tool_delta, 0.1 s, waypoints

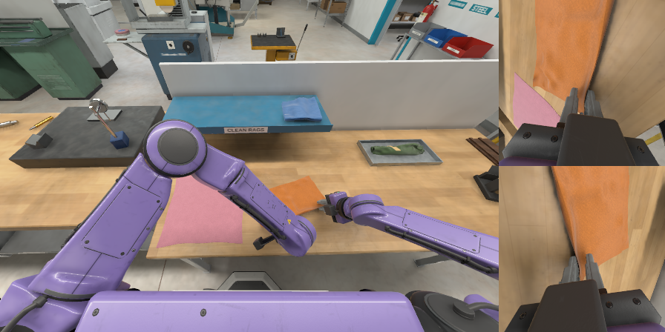R 288 609 281, -15 87 47, -26 -50 83, 16. L 84 609 217, -15 87 47, 26 50 -83, 16. Base. Head 0 52. Camera 636, 0 79 62, 100 0 0

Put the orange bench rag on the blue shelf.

R500501499501500500500 L500499499500500500500 B500500500
